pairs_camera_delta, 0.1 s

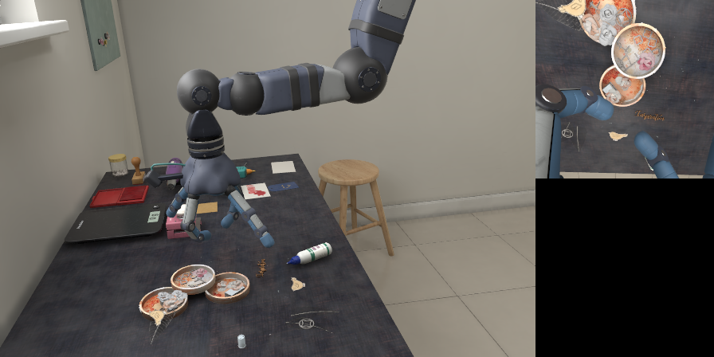R -90 97 830, 7 93 36, 59 -33 74, 35, tips 0 -26 132, 114 0 129, 0 25 132, -114 0 129. Base. Camera 1255, -6 -93 -36

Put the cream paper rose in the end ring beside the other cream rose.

done
